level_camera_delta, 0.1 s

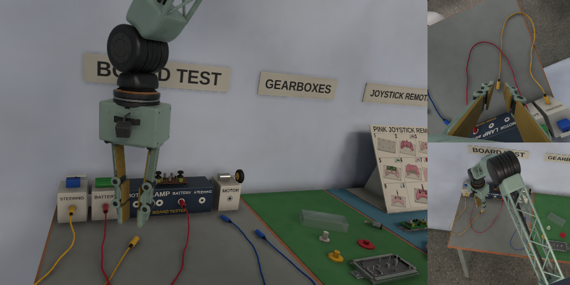R -141 331 595, 1 100 0, -98 1 19, 30. Base. Camera 416, 3 25 97, 99 -11 0

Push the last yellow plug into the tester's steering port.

R500501500499500500500 B500500500
